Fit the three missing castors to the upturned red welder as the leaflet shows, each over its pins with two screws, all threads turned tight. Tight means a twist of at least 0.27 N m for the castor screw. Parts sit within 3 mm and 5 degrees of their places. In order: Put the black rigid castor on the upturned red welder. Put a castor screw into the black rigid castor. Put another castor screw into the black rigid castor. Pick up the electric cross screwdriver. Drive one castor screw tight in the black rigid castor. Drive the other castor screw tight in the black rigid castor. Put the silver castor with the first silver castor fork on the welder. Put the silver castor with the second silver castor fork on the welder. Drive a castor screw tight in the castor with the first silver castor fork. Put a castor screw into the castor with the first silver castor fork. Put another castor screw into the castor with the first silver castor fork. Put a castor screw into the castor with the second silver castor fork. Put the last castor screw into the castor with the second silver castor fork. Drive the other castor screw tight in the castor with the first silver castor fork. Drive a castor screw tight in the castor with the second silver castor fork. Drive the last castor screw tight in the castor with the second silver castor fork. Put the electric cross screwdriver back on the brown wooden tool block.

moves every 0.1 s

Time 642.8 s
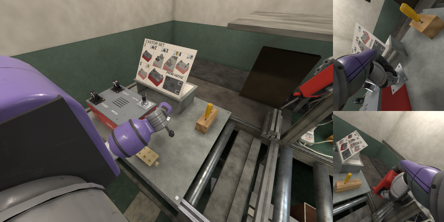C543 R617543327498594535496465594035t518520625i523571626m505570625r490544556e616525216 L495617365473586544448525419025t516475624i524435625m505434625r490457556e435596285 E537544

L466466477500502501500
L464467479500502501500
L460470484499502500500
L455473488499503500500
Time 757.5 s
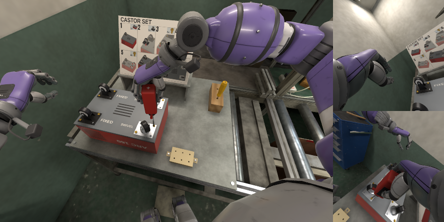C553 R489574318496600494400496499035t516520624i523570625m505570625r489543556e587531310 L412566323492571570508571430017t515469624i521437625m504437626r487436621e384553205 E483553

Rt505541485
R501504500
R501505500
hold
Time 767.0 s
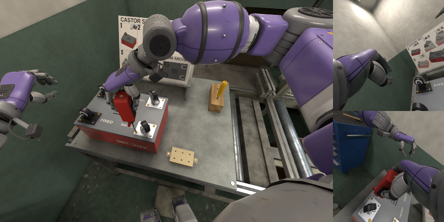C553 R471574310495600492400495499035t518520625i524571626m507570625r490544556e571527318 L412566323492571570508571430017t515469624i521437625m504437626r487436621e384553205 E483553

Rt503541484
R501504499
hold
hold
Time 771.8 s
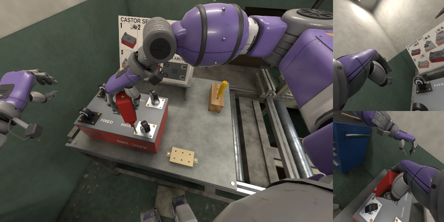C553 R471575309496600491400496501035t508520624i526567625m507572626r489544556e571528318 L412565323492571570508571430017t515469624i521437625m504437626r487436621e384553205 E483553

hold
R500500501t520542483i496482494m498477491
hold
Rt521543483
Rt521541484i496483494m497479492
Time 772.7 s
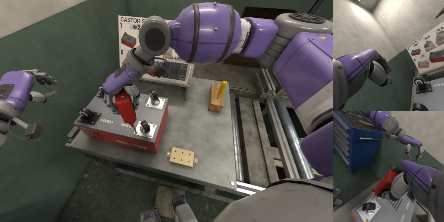C553 R470575310498600491402496479037t515518624i524570625m505571626r490544556e569529318 L412565323492571570508571430017t515469624i521437625m504437626r487436621e384553204 E483553

R497500502500483499500t507514498i499495499m500493498
R497500501500483499500t504512498i499495499m500494498
R498501500500488500500t502511499i500495499m500496499
Rt500509499r500499501
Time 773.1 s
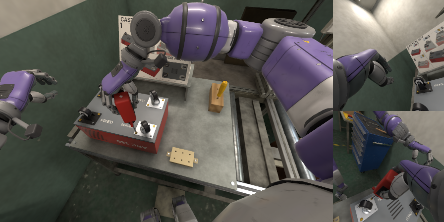C553 R470575310500600490409496459037t520518625i523571626m505570626r490544556e564532319 L412565323492571570508571430017t515469624i521437625m504437626r487436621e384553204 E484553

Rt499509499i500495499
Rm500497499r500499502
Rt498510498r500499502
Rt499522495i499489498m500491497r500499502
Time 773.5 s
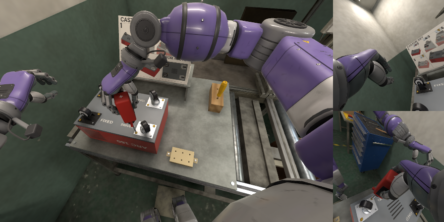C553 R470575310500600491409496459037t519518625i523571626m506570626r490542558e563532319 L412565323492571570508571430017t515469624i521437625m504437626r487436621e384553204 E483553

R500500500t501535489i498483495m500485494
Rt502542484i498478493m500480492r500501499
Rr500501498
R500499500500497500500
R500498500500494500500r500501498
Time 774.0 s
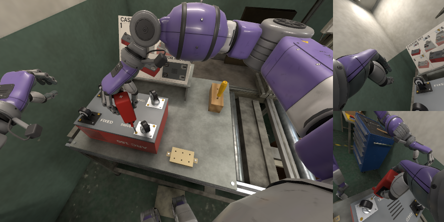C553 R470575310500600491410496456035t519520625i524571626m506570625r490543557e563532319 L412565323492571570508571430017t515469624i521437625m504437626r487436621e384553204 E483553

R499493500500491500500
R499486499500490500500
R499471498500493500500e492484502
R499455497e494475502
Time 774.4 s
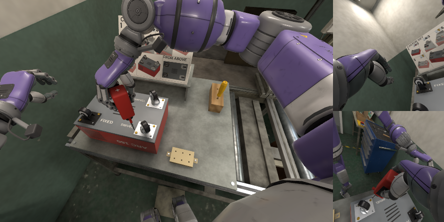C553 R469565310501600491416496446035t518520625i524571626m506570625r490543556e560529320 L412565323492571570508571430017t515469624i521437625m504437626r487436621e384553204 E483553

R499449497500502500500e497472501
R500450498500506500500e500472499
R507464504500511499500
R515479511500516499500
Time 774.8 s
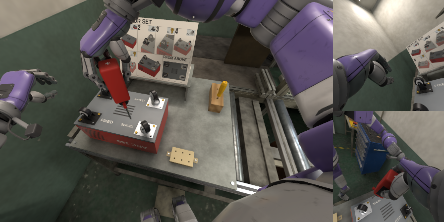C553 R471547311501600491410497457035t518520625i524571626m506570625r490543556e561518320 L412565323492571570508571430017t515469624i521437625m504437626r487436621e384553205 E483553

R524496519500518500500
R531505524501518500500
R533509525501518500500
R533509526500518500500e537502486
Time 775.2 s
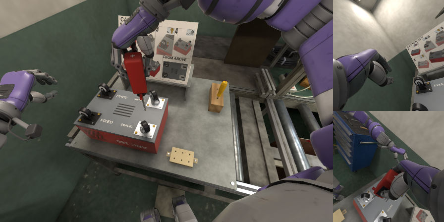C553 R484550320498600492401497484035t518520625i524571626m506570625r490543556e576519315 L412566323492571570508571430017t515469624i521437625m504437626r487436621e384553204 E483553

R533510525500518499500
R533509525501518499500
R532509525501518500500
R533509526501519500500
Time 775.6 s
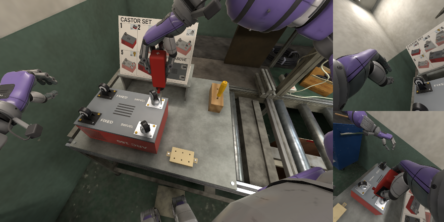C553 R499554332496600493401497512035t518520625i524571626m506570625r490543556e590520308 L412566323492571570508571430017t515469624i521437625m504437626r487436621e384553205 E484553

R533510525501518499500
R533509526501518499500
R533509526500518499500e520501484
R533509526500518500500e519500484
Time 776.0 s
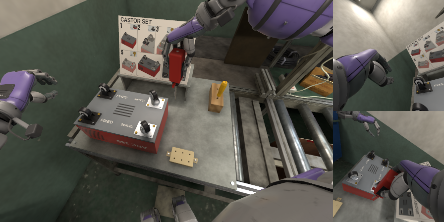C553 R513559343496600495408498538035t518520625i524571626m506570625r490543556e600522301 L412566323492571570508571430017t515469624i521437625m504437626r487436621e384553205 E483553

R532509525501518500500
R532509525501518499500
R521505516501512499500
R508502506
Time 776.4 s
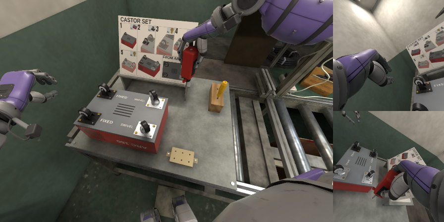C553 R524562351495600497418498557035t518520625i524571626m506570625r490543556e606523296 L412565323492571570508571430017t515469624i521437625m504437626r487436621e384553204 E483553

R501500500500501500500
hold
R500499500
R511502509500506500500
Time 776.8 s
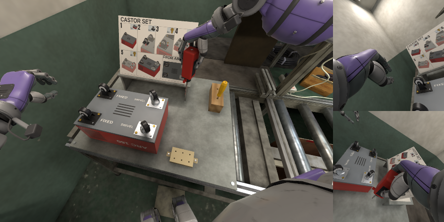C553 R525562352495600497419498558035t518520625i524571626m506570625r490543556e606523296 L412565323492571570508571430017t515469624i521437625m504437626r487436621e384553204 E483553

R524506519501514500500
R532509525501518500500
R533509525500518500500
R533510525500518499500
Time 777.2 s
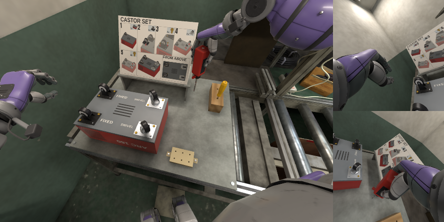C553 R539567363495600498437498578035t518520625i524571626m506570625r490543556e609524292 L412565323492571570508571430017t515469624i521437625m504437626r487436621e384553204 E483553

R532509525501518499500
R532508525501518500500
R533509526501519500500e501499499
R533509526501519499500e500498500
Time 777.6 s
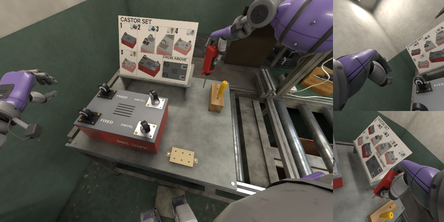C553 R553571374495600501461497592035t518520625i524571626m506570625r490543556e610525291 L412565323492571570508571430017t515469624i521437625m504437626r487436621e384553204 E483553

R532508525501518499500
R532508525501518499500
R532509525501518499500
R531509525501518500500
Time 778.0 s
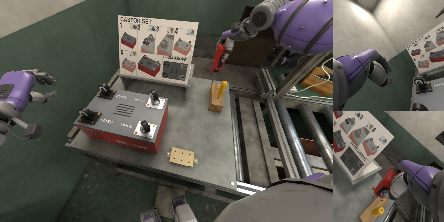C553 R568575385496600503488497599035t518520625i524571626m506570625r490543556e609526293 L412565323492571570508571430017t515469624i521437625m504437626r487436621e384553204 E483553

R532509525501519500500
R531508524501518499500
R528509523501516499500
R523515519501514499500
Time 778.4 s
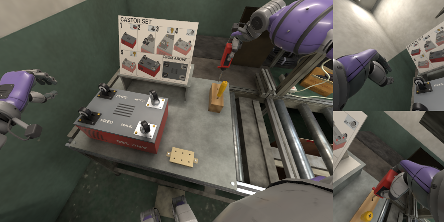C553 R581580395497600504514496599035t518520625i524571626m506570625r490543556e604528297 L412565323492571570508571430017t515469624i521437625m504437626r487436621e384553204 E483553

R516520514501510499500e490504509
R509522507501505500500e494504505
R503519503
R500513500
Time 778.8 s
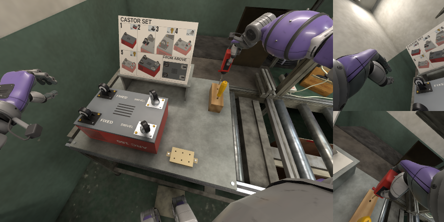C553 R585590398498600505520495598035t518520625i524571626m506570625r490543556e601530300 L412566323492571570508571430017t515469624i521437625m504437626r487436621e384553204 E483553

hold
hold
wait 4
R500500499
R501501499500500501500
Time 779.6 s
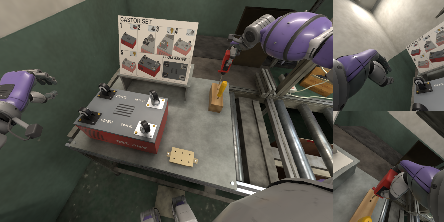C553 R585590398498600505520495598035t518520625i524571626m506570625r490543556e601531300 L412566323492571570508571430017t515469624i521437625m504437626r487436621e384553204 E483553

R503503498
R503503498500500502500
R503503497
R503503497500500502500
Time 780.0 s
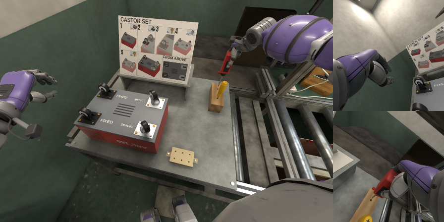C553 R586592397496600505520496598035t518520625i524571626m506570625r490543556e602531299 L412566323492571570508571430017t515469624i521437625m504437626r487436621e384553204 E483553

R502504498
R502504499500500501500
R501504499
R501504499
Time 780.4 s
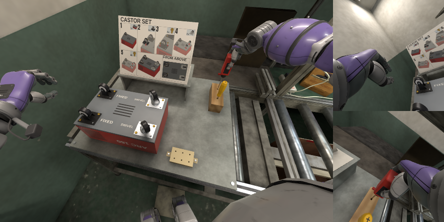C553 R587594397494600505521496598035t518520625i524571626m506570625r490543556e603532298 L412566323492571570508571430017t515469624i521437625m504437626r487436621e384553204 E483553

R500504499
R500504499
R500504500
R500504500
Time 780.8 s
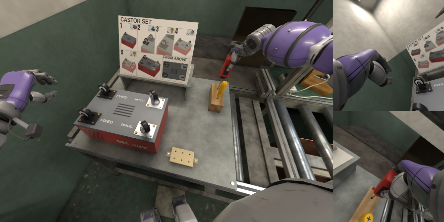C553 R587596397494600505521496598035t518520625i524571626m506570625r490543556e603533299 L412566323492571570508571430017t515469624i521437625m504437626r487436621e384553204 E483553

R499504500
R500504500
R500505500
R500505499
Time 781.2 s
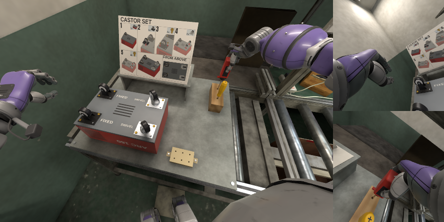C553 R587598397494600506520496598035t518520625i524571626m506570625r490543556e602534299 L412565323492571570508571430017t515469624i521437625m504437626r487436621e384553204 E483553

R500506499
R501499500
hold
hold
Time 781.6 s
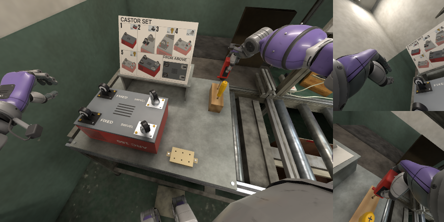C553 R587599396494600505520496598035t518520625i524571626m506570625r490543556e602534299 L412566323492571570508570430017t515469624i521437625m504437626r487436621e384553204 E484553

hold
hold
hold
hold
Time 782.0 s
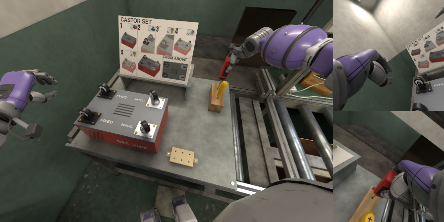C553 R587598397494600505521496598035t518520625i524571626m506570625r490543556e602534299 L412565323492571570508571430017t515469624i521437625m504437626r487436621e384553204 E483553

R501500501
R500500502
R498500501
R497500499
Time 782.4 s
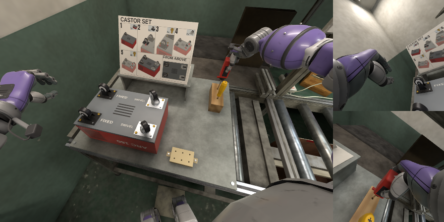C553 R587599397494600505520496598035t518520625i524571626m506570625r490543556e602534299 L412566323492571570508571430017t515469624i521437625m504437626r487436621e384553204 E483553

R498500498
R499501497
R501501496500500501500
R503500497
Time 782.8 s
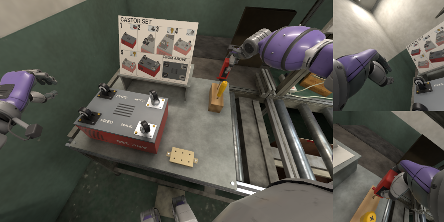C553 R586600396494600505521496598035t518520625i524571626m506570625r490543556e602534299 L412566323492571570508571430017t515469624i521437625m504437626r487436621e384553204 E483553

R503500499
R503501501
R502501503
R500500504
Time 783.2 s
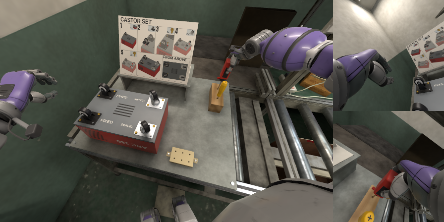C553 R588600396493600505521496598035t518520625i524571626m506570625r490543556e602535299 L412566323492571570508571430017t515469624i521437625m504437626r487436621e384553204 E483553

R497500503
R497500501
R498500498
R500500497
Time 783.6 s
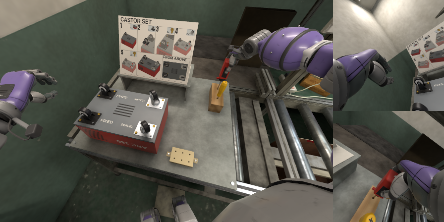C553 R586601397493600505520496598035t518520625i524571626m506570625r490543556e601535299 L412566323492571570508571430017t515469624i521437625m504437626r487436621e384553204 E483553

R501500498
hold
hold
R500506500
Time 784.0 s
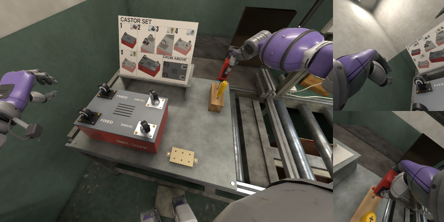C553 R587601397493600505521496598035t518520625i524571626m506570625r490543556e602535299 L412566323492571570508571430017t515469624i521437625m504437626r487436621e384553204 E483553

R500513500
R500516500
R500516500
R499515499
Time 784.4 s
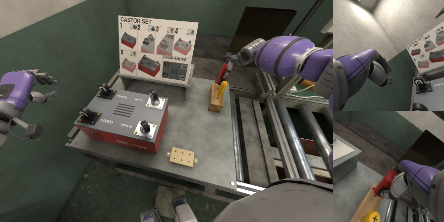C553 R587609397493600505520496598035t518520625i524571626m506570625r490543556e600538300 L412566323492571570508571430017t515469624i521437625m504437626r487436621e384553204 E483553

R500511499
R500506500
hold
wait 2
R500500499t500522495i499489498m499490497
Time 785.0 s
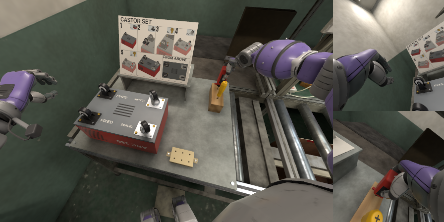C553 R587611397493600505520496598035t518520625i524571626m506570625r490543556e599539300 L412566323492571570508571430017t515469624i521437625m504437626r487436621e384553204 E483553

Rt501500500i500499500m500499500
R500499500t500499500i500501500m500501500
Rt500499500i500502500m500502500
Rt500500499i500502500m500502500
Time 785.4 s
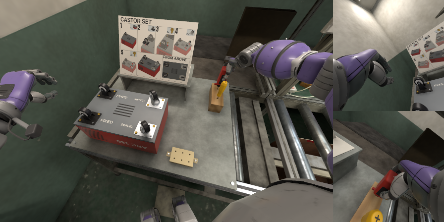C553 R587611397493600505521496598040t519517625i524573626m506572626r490543556e599539300 L412566323492571570508571430017t515469624i521437625m504437626r487436621e384553204 E483553

Rt500499500i500502500m500502500
Rt499493499i500507499m500507499r500498504
Rt498490500i500512500m500512500r500497506
Rt497487500i500516500m500516500r500497507
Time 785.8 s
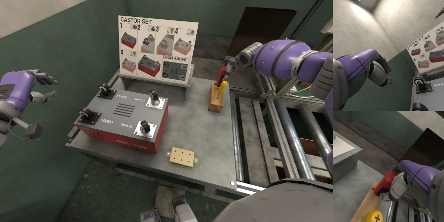C553 R587611397493600505520496598054t518511624i524581625m506580625r490541559e599539301 L412566323492571570508571430017t515469624i521437625m504437626r487436621e384553205 E483553

Rt498490500m500512500r500499505
Rr500500504
Rt499498500
R500494500
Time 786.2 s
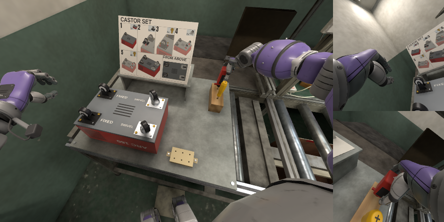C553 R587611397493600505520496598075t516501624i524592626m506591625r490540565e599539301 L412566323492571570508571430017t515469624i521437625m504437626r487436621e384553205 E483553

R500484500r500500501
R500471500
R500460500
R498459494502500499500
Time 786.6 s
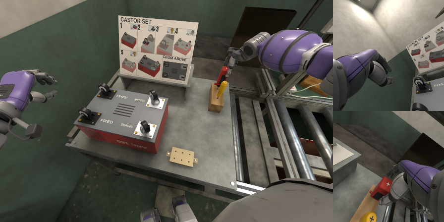C553 R587600397493600506521496598075t515501625i524592626m506591625r490540566e602535299 L412566323492571570508571430017t515469624i521437625m504437626r487436621e384553205 E483553

R496462485506500498500
R494471475510501496500
R493481466514501495500
R491487462516500495500
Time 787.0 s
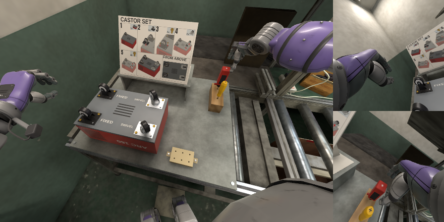C553 R585586387500598520521480596075t515502625i524592626m506591625r490540566e613531287 L412566323492571570508571430017t515469624i521437625m504437626r487436621e384553204 E483553

R490488461516500495500
R490489464515501495500
R490491466514500495500
R492493471512500496500
